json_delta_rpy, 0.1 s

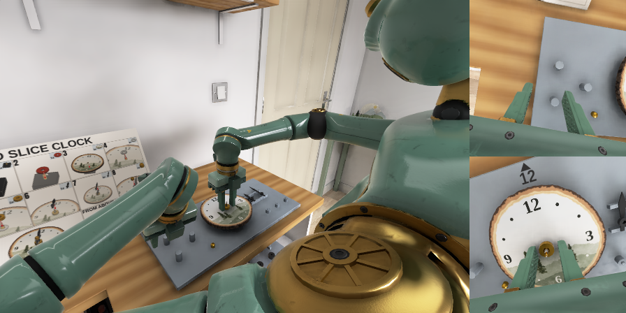R 524 -16 61, 0 0 -100, -4 -100 0, 30. L 485 206 92, 40 -3 -92, -9 -100 0, 45. Base. Camera 85 354 483, 68 -61 -41, -66 -75 3

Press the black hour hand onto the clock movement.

{"right": {"position": {"x": -0.8, "y": 0.1, "z": -0.4}, "rotation": {"roll": 0.4, "pitch": 0.0, "yaw": 11.4}}}
